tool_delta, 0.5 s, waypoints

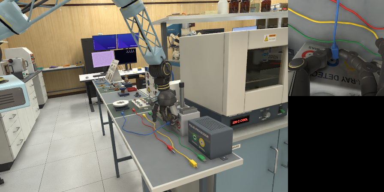R 99 401 921, 12 99 7, -55 1 84, 8, tips 0 -19 174, 30 93 177, 0 13 177, -30 95 176. Camera 1308, -2 27 96, 100 8 0

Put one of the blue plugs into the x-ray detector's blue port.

R482496501500499500492t500532483i500501500m500450464r500499500
